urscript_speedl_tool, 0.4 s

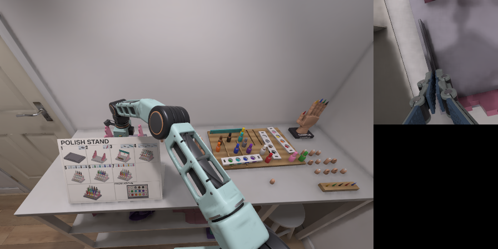R -340 648 549, -15 99 -1, -4 1 100, 3. Base. Head -2 40. Camera 713, 0 65 76, 100 0 0

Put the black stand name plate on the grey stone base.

speedl(in_tool([-0.002, 0.000, 0.015, 0.00, 0.00, 0.00]), a=5)
rq_move(255)
set_base([0.000, 0.000, 0.000])
set_head([0.00, 0.00])
